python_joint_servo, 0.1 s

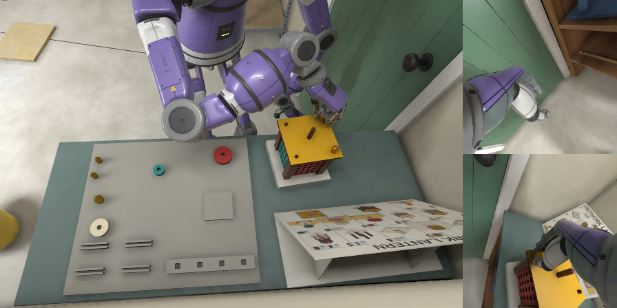R joints 86 12 -72 119 35 -90 53, 411 121 987, 6 2 -100, 79 61 6, 7, tips 14 34 124, 23 56 125, 6 56 125, -10 43 56. L joints 31 35 -96 62 -17 -55 158, 168 302 471, -5 -6 -100, -64 -77 8, 40, tips 15 -19 124, 21 -74 125, 4 -74 125, -12 -75 122. Torso joints 449. Base. Camera 682 -299 1572, -41 22 -89, 43 90 2
right.servo_j([1.506, 0.214, -1.262, 2.071, 0.618, -1.567, 0.930])
right.gripper.move(0.007)
right.move_thumb(0.014, 0.034, 0.124)
right.move_index(0.023, 0.056, 0.125)
right.move_middle(0.006, 0.056, 0.125)
right.move_ring(-0.010, 0.043, 0.056)
left.servo_j([0.544, 0.612, -1.671, 1.085, -0.304, -0.958, 2.753])
left.gripper.move(0.040)
left.move_thumb(0.015, -0.019, 0.124)
left.move_index(0.021, -0.074, 0.125)
left.move_middle(0.004, -0.074, 0.125)
left.move_ring(-0.012, -0.075, 0.122)
torso.move(0.449)
base.move(0.000, 0.000, 0.000)

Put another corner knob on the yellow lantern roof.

right.gripper.move(0.009)
right.move_thumb(0.014, 0.033, 0.124)
right.move_index(0.023, 0.057, 0.125)
right.move_middle(0.006, 0.058, 0.125)
left.move_middle(0.004, -0.075, 0.125)
